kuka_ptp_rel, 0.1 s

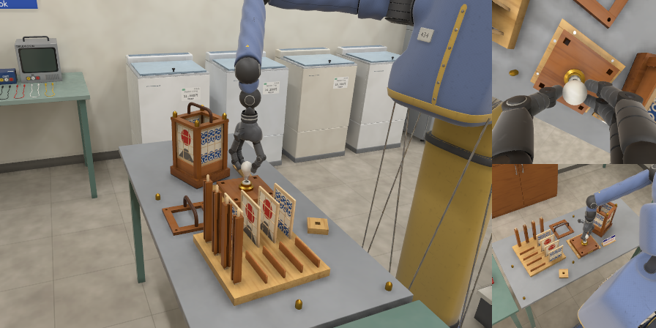R joints 96 47 -128 110 -57 -7 -146, 658 -324 938, 0 0 -100, 42 -91 0, 36, tips 0 -30 176, 15 28 178, -15 28 178. Torso joints 911. Base. Camera 1362 958 1620, -43 -80 -42, -89 46 4

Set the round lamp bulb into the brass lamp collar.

PTP_REL {A1 -0.42, A2 -0.05, A3 0.09, A4 -0.24, A5 0.16, A6 -0.20, A7 -0.16}
GRIP(21.0)
SET_torso({t1 1.6})
